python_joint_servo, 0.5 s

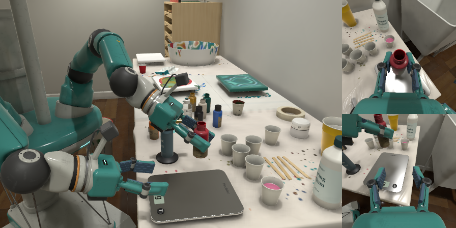R joints 10 60 49 58 58 77, 751 -126 136, 47 82 -34, 87 -50 0, 64. L joints -26 64 52 -83 46 -97, 783 16 169, 83 24 -50, 27 -96 -1, 33. Torso joints 400. Camera 1044 -456 473, -55 73 -41, 80 60 -1
right.servo_j([0.168, 1.053, 0.852, 1.010, 1.012, 1.343])
right.gripper.move(0.064)
left.servo_j([-0.455, 1.119, 0.910, -1.441, 0.811, -1.687])
left.gripper.move(0.033)
torso.move(0.400)

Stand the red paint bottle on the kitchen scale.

left.servo_j([-0.408, 1.207, 1.014, -1.661, 0.758, -1.406])
left.gripper.move(0.032)
